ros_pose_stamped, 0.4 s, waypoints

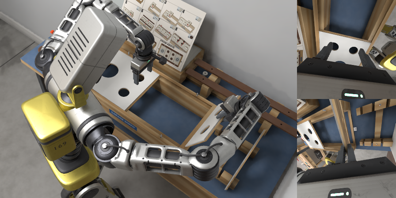R 502 -277 1099, -15 44 -89, 28 -84 -46, 9. L 381 83 1066, 0 0 -100, -95 -32 0, 81. Base. Camera -160 -691 2208, 35 47 -81, 83 -56 3
right_pose: {position: {x: 0.5018, y: -0.2767, z: 1.0991}, orientation: {x: -0.959, y: -0.155, z: 0.040, w: 0.235}}
right_gripper: {position: 0.0085}
left_pose: {position: {x: 0.3814, y: 0.0827, z: 1.0657}, orientation: {x: 0.812, y: -0.584, z: 0.000, w: 0.003}}
left_gripper: {position: 0.0812}
base: {forward: 0.0000, left: 0.0000, turn_left: 0.000}

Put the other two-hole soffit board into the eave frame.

right_pose: {position: {x: 0.4704, y: -0.1822, z: 1.0933}, orientation: {x: -0.885, y: -0.144, z: 0.069, w: 0.436}}
right_gripper: {position: 0.0000}
left_pose: {position: {x: 0.4041, y: 0.0117, z: 1.1435}, orientation: {x: 0.812, y: -0.584, z: 0.000, w: -0.001}}
left_gripper: {position: 0.0842}
